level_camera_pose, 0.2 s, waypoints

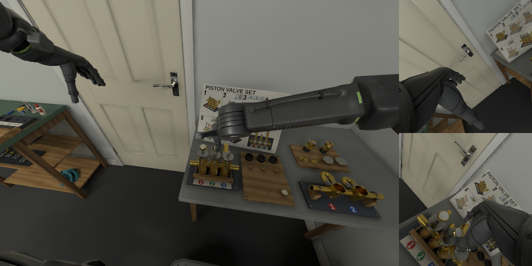R 60 371 340, 0 100 0, -4 0 100, 25, tips 13 13 104, 12 65 105, 5 36 62, -8 34 56, -18 33 50. L -302 177 361, 0 100 0, -15 0 -99, 81, tips 13 10 103, 18 -89 104, 3 -90 105, -11 -90 102, -24 -88 86. Base. Camera 563, 0 68 73, 100 0 0
R515593335500600500496500600025t500500500i500500500m500500500r500500500l500500500 L424544340500600500485500401081t500500500i500500500m500500500r500500500l500500500 B500500500

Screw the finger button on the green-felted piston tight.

R515593340500600500496500600025
